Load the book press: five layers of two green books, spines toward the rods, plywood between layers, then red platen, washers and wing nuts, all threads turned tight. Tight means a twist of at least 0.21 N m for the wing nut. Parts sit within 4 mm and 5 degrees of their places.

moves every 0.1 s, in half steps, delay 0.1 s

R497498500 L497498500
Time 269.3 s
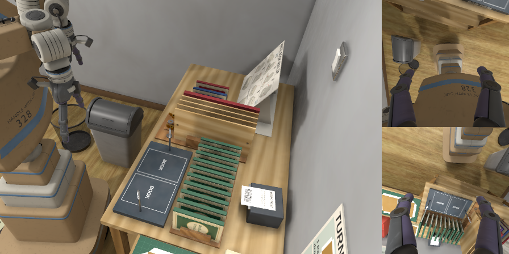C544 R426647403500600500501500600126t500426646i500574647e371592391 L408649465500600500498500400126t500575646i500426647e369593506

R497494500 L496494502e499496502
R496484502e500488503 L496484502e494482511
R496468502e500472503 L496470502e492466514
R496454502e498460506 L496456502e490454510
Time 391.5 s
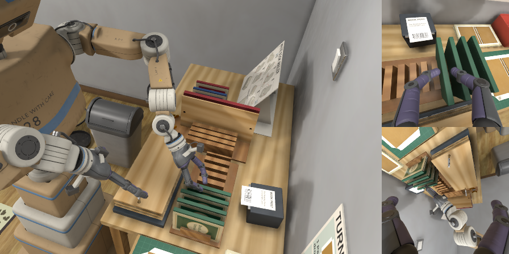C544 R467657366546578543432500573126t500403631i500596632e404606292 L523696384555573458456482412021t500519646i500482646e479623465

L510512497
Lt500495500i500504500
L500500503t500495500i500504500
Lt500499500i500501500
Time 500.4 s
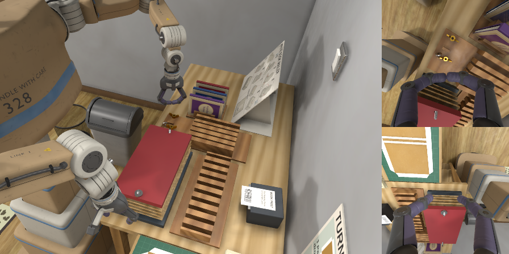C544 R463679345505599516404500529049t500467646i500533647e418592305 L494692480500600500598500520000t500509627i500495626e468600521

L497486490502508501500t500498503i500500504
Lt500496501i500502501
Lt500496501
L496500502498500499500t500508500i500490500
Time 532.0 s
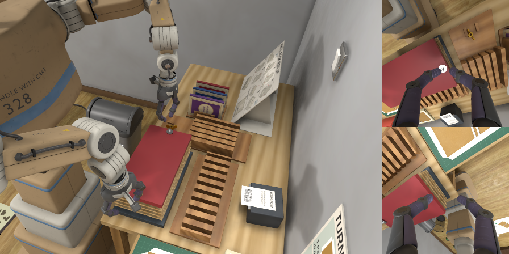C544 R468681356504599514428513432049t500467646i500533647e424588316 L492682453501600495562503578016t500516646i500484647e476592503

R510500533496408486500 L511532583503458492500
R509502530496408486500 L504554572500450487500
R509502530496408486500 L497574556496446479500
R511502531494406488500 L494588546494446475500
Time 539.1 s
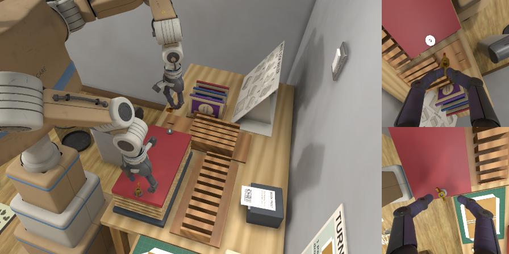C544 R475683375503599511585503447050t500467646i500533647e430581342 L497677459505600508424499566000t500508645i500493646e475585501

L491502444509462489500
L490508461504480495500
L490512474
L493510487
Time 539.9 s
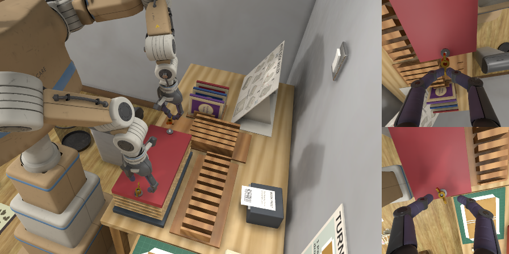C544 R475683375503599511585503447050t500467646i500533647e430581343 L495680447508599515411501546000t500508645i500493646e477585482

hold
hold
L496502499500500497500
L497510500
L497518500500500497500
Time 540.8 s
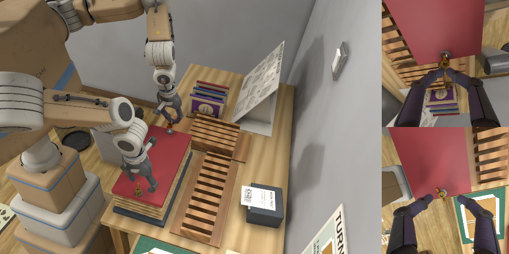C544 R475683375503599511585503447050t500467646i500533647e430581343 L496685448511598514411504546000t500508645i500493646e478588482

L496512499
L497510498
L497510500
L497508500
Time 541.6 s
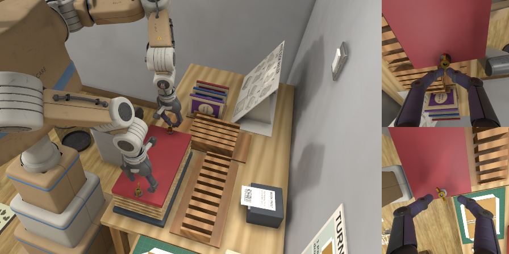C544 R475683375503599511585503447050t500467646i500533647e430581343 L495690448511598513411504546000t500508645i500493646e479591482

L497496500
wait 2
Lt500495498i500508497
Lt500499500i500501500
Lt500502500i500498500
Lt500504500i500496500
Lt500511500i500489500
Lt500524500i500476499
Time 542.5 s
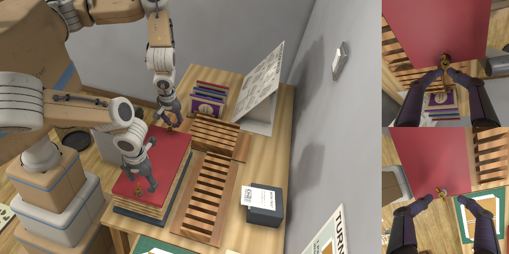C544 R475683375503599511585503447050t500467646i500533647e430581343 L496690448511598513411504546005t500511646i500490647e479592482

Lt500521500i500478500
Lt500513500
Lt500504500
Li500498500
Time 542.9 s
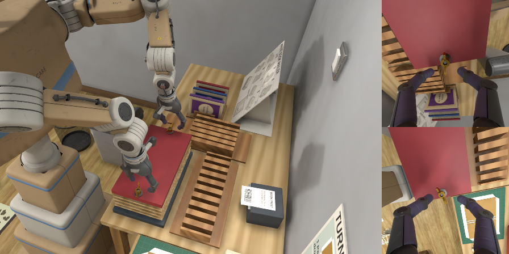C544 R475683375503599511585503447050t500467646i500533647e430581343 L496690448511598513411504546048t500533646i500468647e479592482

hold
L496494499
L497488498
L498478499499500502500
L502472497493500505500
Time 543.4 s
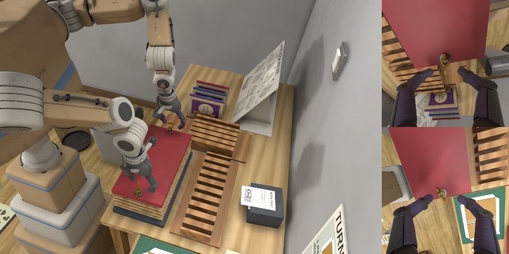C544 R475683375503599511585503447050t500467646i500533647e430581343 L496689448511598513411504546050t500533646i500467647e479591482

L508470493487500510500
L512476491483500515500
L512486491483500515500e498498519
L508492493487500510500
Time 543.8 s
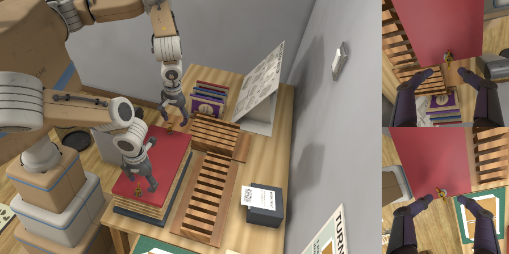C544 R475683375503599511585503447050t500467646i500533647e430581343 L498684447503600504411501546050t500533646i500467647e478589487

hold
hold
hold
hold
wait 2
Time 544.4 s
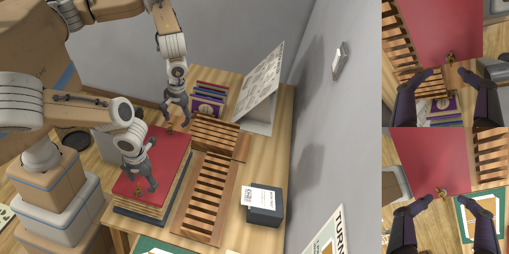C544 R475683375503599511585503447050t500467646i500533647e430581342 L498684446500600500411500546050t500533646i500467647e478589490

hold
L496498499
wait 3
R497516495501500498500 L497512500
R495534493 L498524499502498501500
R495538493 L498528499
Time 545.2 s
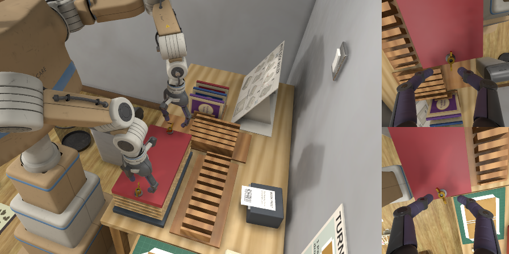C544 R475684374503599511585503447050t500467646i500533647e430582342 L498685446500600500411500546050t500533646i500467647e478589490

R497528498 L498524499500500500500
R502516504 L504514501
R510504510 L513504503
R523498513 L524498499
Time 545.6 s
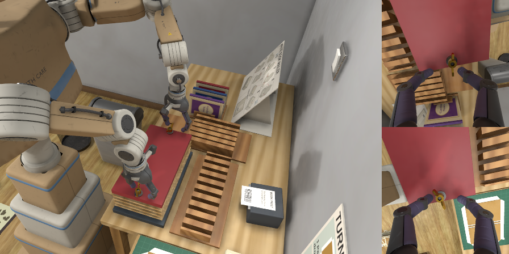C544 R476691374504599512585503447050t500467646i500533647e432587343 L499690446500600500411499545050t500533646i500467647e479593488

R535498507 L531498489
R539498490 L529498472
R535498469 L521496458
R517496452 L496496451
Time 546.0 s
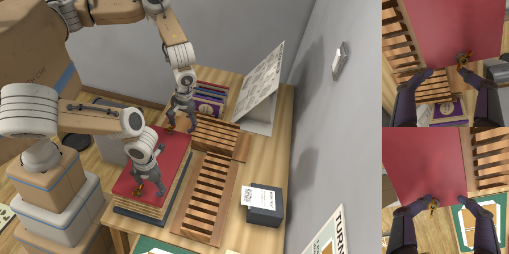C544 R482691375503599512585504447051t500465646i500533647e433591347 L505691444499600500411499545051t500535646i500467647e479594484

R494498447 L473496453t500498500
R468498457t500502500 L454496471
R451498474 L445496495e500496510
R446496504 L451496523e499490530
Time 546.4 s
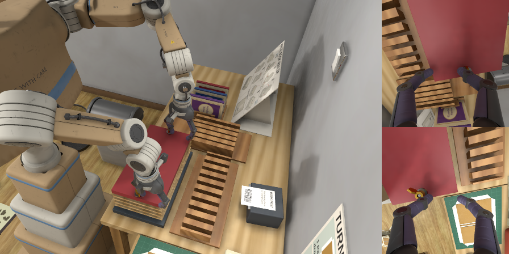C544 R484691367504599512585503447050t500466646i500533647e432590341 L503691436500600500411499545049t500533646i500467647e479595478

R452496526t500500499 L465498541
R473498545t500499499 L492498549t500502500
R498498552 L516498548
R524498544t500497500 L537498534t500502500
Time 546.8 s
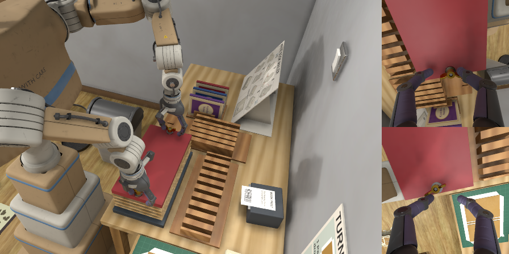C544 R474691370504599512585503447048t500469645i500533647e431586339 L496691442500600500411500545048t500532646i500467647e479593486

R540498527 L546498513
R546498500t500498501 L544498483
R541496477t500500501 L533498462
R523496455 L508496451
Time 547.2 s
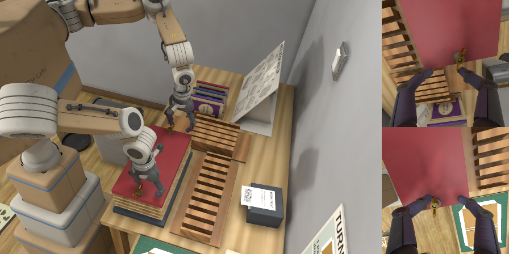C544 R481691376503599512585504447051t500465646i500533647e433591347 L504691445499600500411499545051t500535646i500467647e479594485

R501498447t500502500 L487496449t500498500
R474498452t500503500 L464496462
R455498467t500503500 L450496479
R445496495t500502500 L448496508e500492520
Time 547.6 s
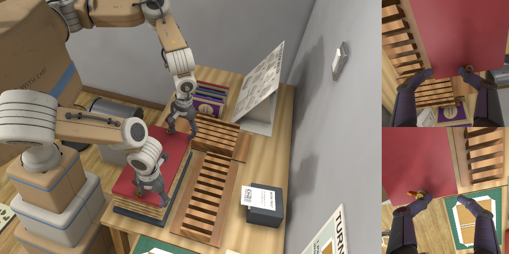C544 R483691367504599512585503447051t500466646i500533647e432590342 L503691436500600500411499545049t500533646i500467647e479595478

R448496520 L455498531
R466498540 L476498547
R489498550t500498500 L499498553
R517498546 L525498543
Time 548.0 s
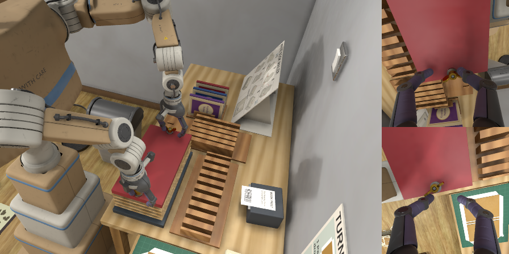C544 R475691368504599512585503447048t500469646i500533647e431586339 L496691439500600500411500545049t500532646i500467647e479594485

R537498534 L541498525t500501500
R545498510t500498500 L547498499t500501500
R545498485 L543498475
R529498459 L523496455
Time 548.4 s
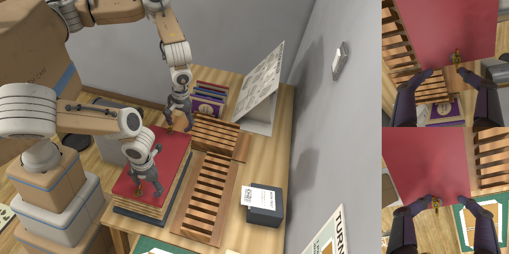C544 R480691376503599512585503447051t500466646i500533647e433590347 L503691446499600500411499545051t500534646i500467647e479594487

R509496446t500502499 L501496447
R481496450 L475496455t500498499
R461498462 L456496468
R449496488t500501500 L448496492t500499500e499492507
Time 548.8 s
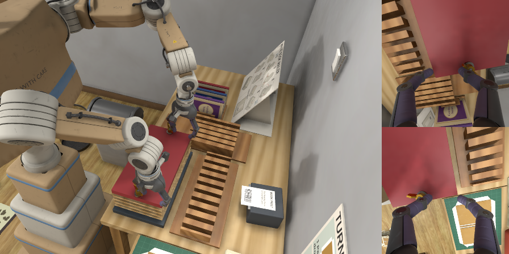C544 R484691367504599512585503447050t500466646i500533647e433591343 L505691437499600500411499545050t500534646i500467647e479595478

R444496512 L449498516
R460498535 L465498538
R480498548 L486498550
R509498550t500498501 L512498550t500502500
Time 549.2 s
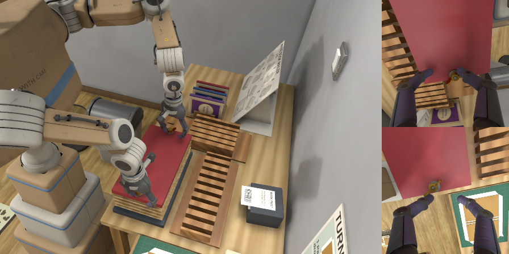C544 R475691368504599512585503447048t500468645i500533647e431586338 L496691439500600500411500545048t500532646i500467647e479594483

R532498540 L532498538
R545498517t500498501 L544498515
R546498490 L546498490
R534498466 L536496464
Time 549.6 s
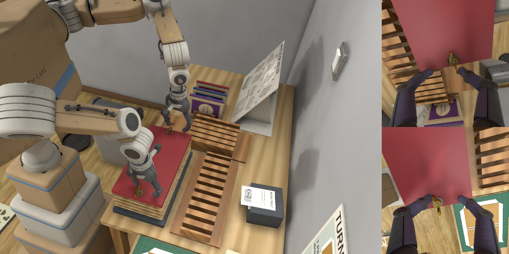C544 R480691376503599512585503447051t500465646i500533647e433590347 L501691447499600500411500545051t500535646i500467647e479594488

R516496451 L516496451
R491496447t500502500 L490496449t500499500
R467498454 L467496458t500498501
R450498479t500503499 L450496479
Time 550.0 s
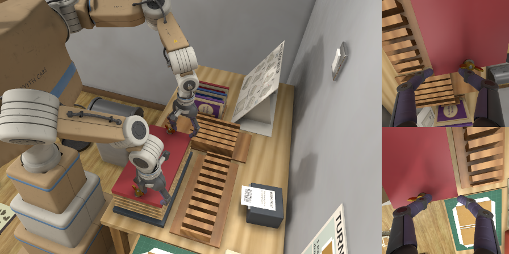C544 R484691368503599512585503447052t500465647i500533647e433591344 L506691439499600500411499545051t500535646i500467647e479596479

R443498504 L446496501e500494516
R452496528 L455498528e500490533
R468498544t500497500 L469498542e499494540
R490498545t500494501 L487500543t500504500
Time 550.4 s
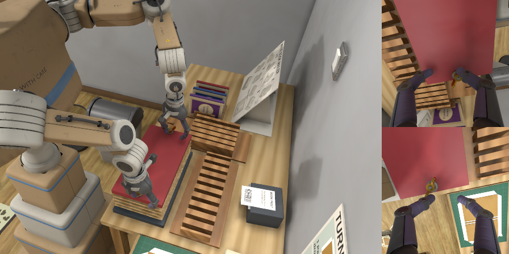C544 R475691367504599512585503447045t500472645i500533647e431586338 L497691437500600500411500545047t500531646i500467647e479594482

R506498538t500492501 L504498534
R513496528t500491502 L511498524t500505500
R511496521t500491502 L510498516
R501498511 L501498506
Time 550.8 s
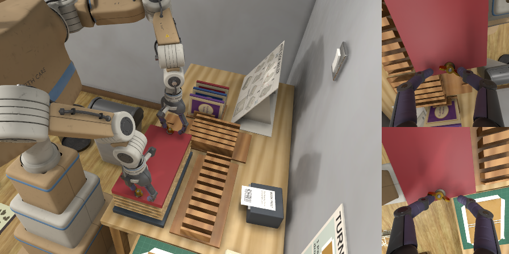C544 R475691373503599511585503447048t500468645i500533647e432587343 L496691444500600500411500545050t500534646i500467647e479594488

R490500503t500504500i500494499 L490500497i500505500
R484502500t500512500 L485502496
R486504502t500500499 L483504499t500499500i500505500
R488504503t500496499i500495500 L486506502i500505500
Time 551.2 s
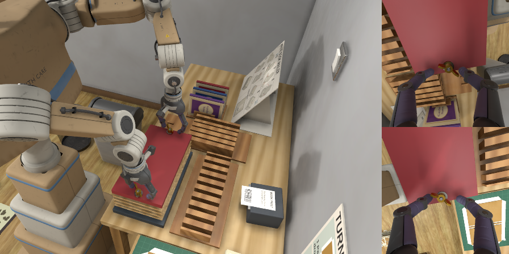C544 R474692374503599512585503447045t500468647i500529646e432587342 L495692444500600500411500545049t500536646i500470647e479595488

R488504503i500496500 L489504501i500505500
R492502501t500504500i500499500 Lt500498500i500501500
Rt500511499i500494498 L496498499t500494499i500506499
Rt500510500i500498500 Lt500495500i500502500
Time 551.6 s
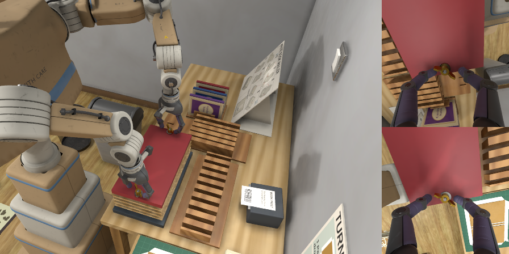C544 R473693375504599512585503447043t500465646i500525646e432587342 L494693445500600500411500545043t500535646i500475647e479595489

Rt500505500i500496500 Lt500495500i500505500
Rt500504500i500498501 Lt500495500i500504500
Rt500504501i500497501 Lt500495500i500504500
Rt500504500i500496500 Lt500495500i500505500
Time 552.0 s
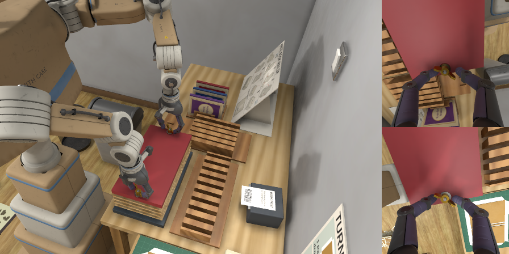C544 R473693375504599512585503447030t500475646i500521646e432588342 L494693445500600500411500545033t500528646i500479646e479596489

Rt500504500i500496500 Lt500495500i500504500
Rt500506500i500495500 Lt500495500i500504500
Ri500495500 Lt500495500i500505500
Rt500506500i500495500 Lt500495500i500499500
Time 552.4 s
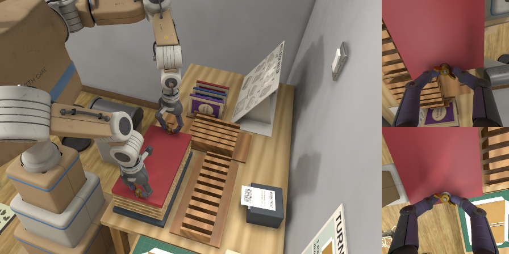C544 R473693375504599512585503447023t500479646i500518647e432588342 L494693445500600500411500545023t500522646i500483647e479596489

Rt500507499i500494499 Lt500495500i500499500
Rt500508499i500493499 Lt500498499i500505498
Rt500508499 Lt500494497i500513495
Rt500508499i500493499 Li500514495
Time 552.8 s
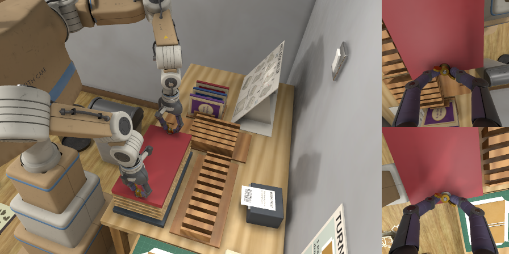C544 R472693375504599512585503447019t500482647i500516648e432587342 L494693445500600500411500545019t500518646i500483647e479596489

Rt500509499i500492499 Lt500496499i500510497
Rt500510498i500492499 Lt500495498i500511496
Rt500511498i500491499 Lt500494498i500513495
Rt500509496i500491496 Lt500493497i500515494
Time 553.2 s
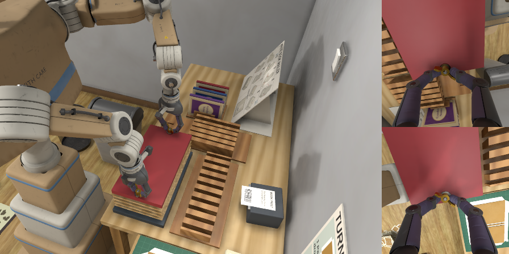C544 R472693375503599512585503448014t500484648i500515649e432587342 L494693445500600500411500545015t500517645i500485646e479596489

Rt500513494i500484493 Lt500492497i500517493
Rt500518492i500477489 Lt500491496i500519492
Rt500518492i500477489 Li500519492
Lt500491497
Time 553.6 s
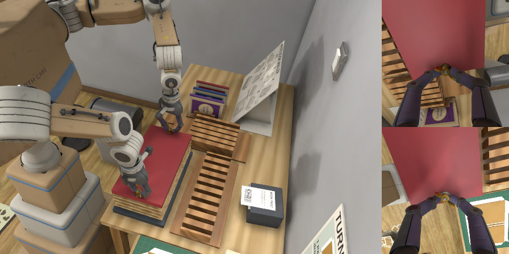C544 R472693375504599512585503447013t500485648i500514648e432587342 L494693444500600500411500545013t500516645i500486646e479596489

hold
hold
R498498499502524501500 L496496502500528500500
R498498499503548505500 L496496502500558500500
R498498499502560507500 L496496502500572500500
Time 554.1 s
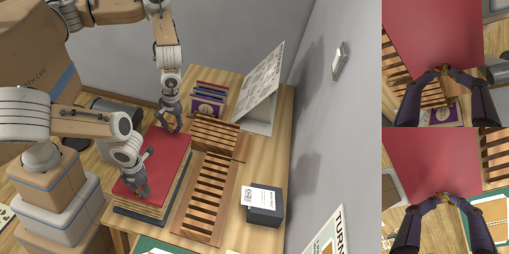C544 R472693375504599512579504439012t500485648i500514648e432588342 L494693445500600500417500555013t500515645i500486646e479595489

R497498500502560507500 L496496502502572501500e500488487
R497498500502558507500e503524487 L496496502502568501500
R497498500502556507500e504534482 L496496502500566500500
R497498500502554507500 L496496502500562500500
